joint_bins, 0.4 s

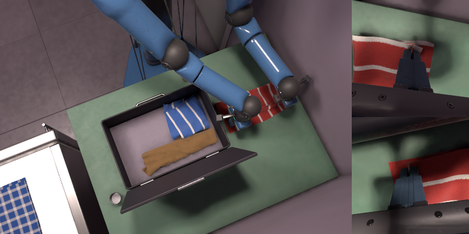R joints -40 38 38 -6 -80 -50, 502 109 28, 0 -12 -99, -100 -2 0, 3. L joints 11 10 81 -15 -88 -100, 488 350 27, 0 26 -97, 100 1 0, 2. Torso joints 744. Base. Camera 674 -210 1339, -21 8 -97, 37 93 0

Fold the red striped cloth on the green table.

128 125 138 128 121 127 0 128 128 133 128 123 127 1 122 128 128 128
